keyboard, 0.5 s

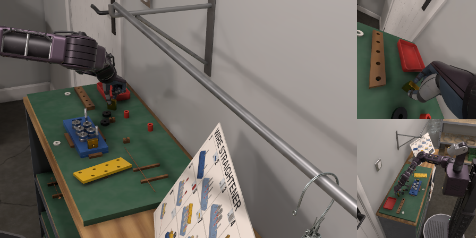R -202 786 1582, 0 100 0, 37 0 93, 10, tips 13 23 105, 13 55 105, 5 37 63, -8 34 55, -18 33 50. Base. Camera 841, 1 47 88, 100 -3 0

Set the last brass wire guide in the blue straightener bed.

> f1 x10 thumb 0 8 0 index 0 -6 0
